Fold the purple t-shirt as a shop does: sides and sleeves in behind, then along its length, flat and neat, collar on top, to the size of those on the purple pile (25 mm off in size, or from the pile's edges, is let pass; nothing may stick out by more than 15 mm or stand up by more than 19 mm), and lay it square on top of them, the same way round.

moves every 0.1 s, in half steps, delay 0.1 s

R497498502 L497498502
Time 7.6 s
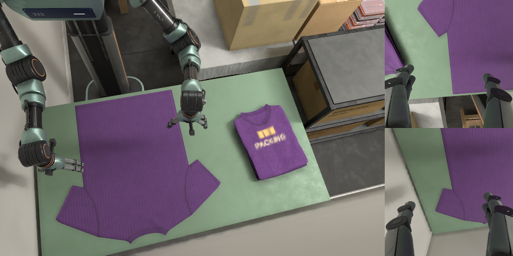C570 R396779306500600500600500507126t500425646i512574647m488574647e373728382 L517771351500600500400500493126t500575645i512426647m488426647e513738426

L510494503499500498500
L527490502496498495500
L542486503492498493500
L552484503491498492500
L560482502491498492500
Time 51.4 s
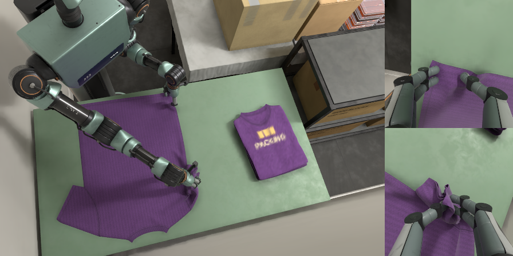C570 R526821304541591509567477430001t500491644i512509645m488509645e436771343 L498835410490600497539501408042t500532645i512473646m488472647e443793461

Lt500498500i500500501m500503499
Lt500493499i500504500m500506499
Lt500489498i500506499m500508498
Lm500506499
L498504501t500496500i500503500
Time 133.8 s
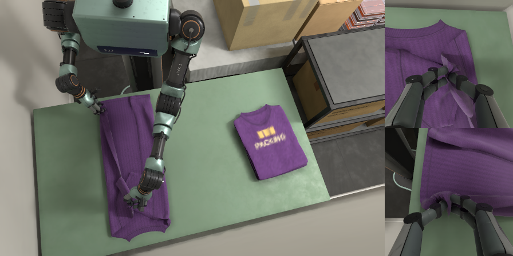C570 R414828390539591491535476409003t500490644i512510645m488510645e383781474 L460822277462587468408464512001t500509644i512490646m488491645e497771373

hold
hold
hold
hold
hold
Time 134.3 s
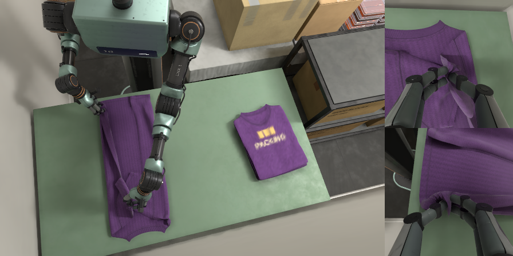C570 R414828390539591491535476409003t500490644i512510645m488510645e382781474 L460822276462587468408464512001t500509644i512490646m488491645e497771373

hold
hold
hold
hold
hold
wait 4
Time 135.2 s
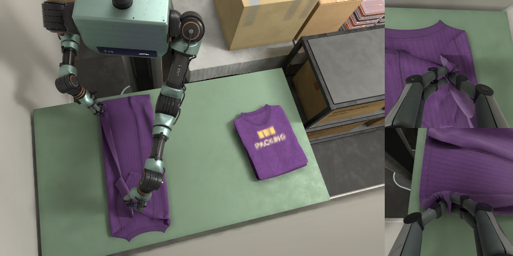C570 R414828390539591491535476409003t500490644i512510645m488510645e382781474 L460822276462587468408464512001t500509644i512490646m488491645e497771373

L502498503500498503500
R501500502503502500500 L505500504500494507500
R504502502506502501500 L507502502503492510500
R504502502506502501500 L507502502501490512500
R502502503506502501500 L510502503501490512500
R502502503506504501500 L508504504502488513500
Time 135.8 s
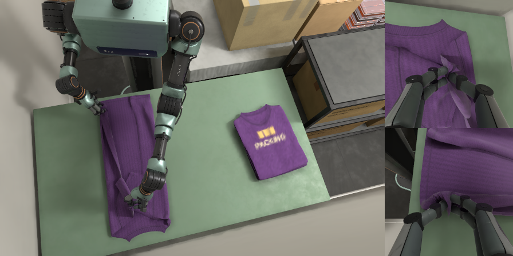C570 R414828390539592493534479408003t500490644i512510645m488510645e385782473 L461823276458585467409458507001t500509644i512490646m488491645e498773374

R504504502506504501500 L508506504502488516500
R504504502507502502500 L508508504502488516500
R504504502505502504500 L510506503504488515500
R502502503507504502500 L511506504505488516500
R502504503506504501500 L511508504503488518500
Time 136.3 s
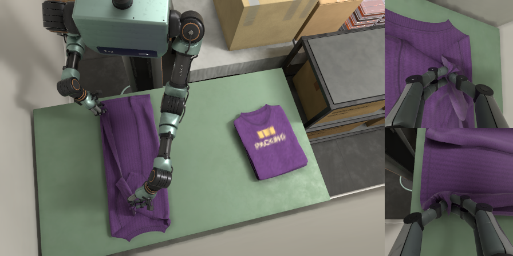C570 R415830390538593497531485406003t500490644i512510645m488510645e390784471 L463825277450579464416445495001t500509644i512491646m488491645e503776377

R501504502506502501500 L508508504503488518500t500497499
R501504502505502504500 L508510504505490516500
R503504500505502504500 L508510504506490515500
R504504502505502504500 L508510504506490515500
R502504503504502502500 L508512504506490515500
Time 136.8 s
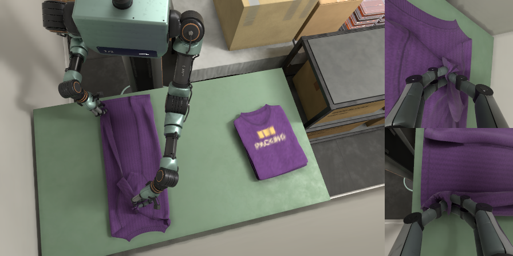C570 R415831390536593501529490405003t500490644i512510645m488510645e395786469 L465828277443573462427434484000t500508644i512491646m488491645e507778378

R501504502504502502500 L508510504504492515500
R501504502504502502500 L505508504504492512500
R501502502504502502500 L505508504504494512500
R501502502504502502500 L505506504504494509500
R501502502
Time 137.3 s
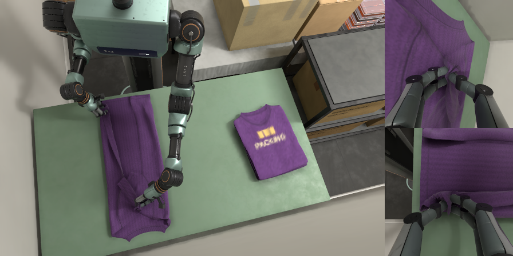C570 R416832391534594504527495404003t500490644i512510645m488510645e399787467 L466830278437567461436427476000t500508644i512491646m488491645e510779379

L500500503
hold
hold
hold
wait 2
R499498506i500498500m500498500 L498494501t500499499
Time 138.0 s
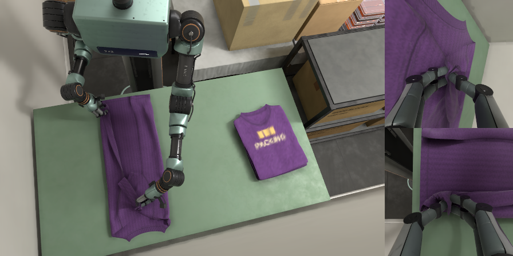C570 R416833391534594505527495404003t500490644i512510645m488510645e399787467 L467831278437567461437426474000t500508644i512491646m488491645e510779379

R499498508t500498500i500502500m500502500 L496490501t500503501i500499500m500498500
R497500510t500492501i500507501m500507501 L494490499t500509502i500493501m500493501
R497500510 L494492499
R499500508t500489501i500510501m500511501 L496492501t500513501i500489501m500489501
R499500508t500495501i500505501m500508501 L496492501t500505500i500496500m500496500
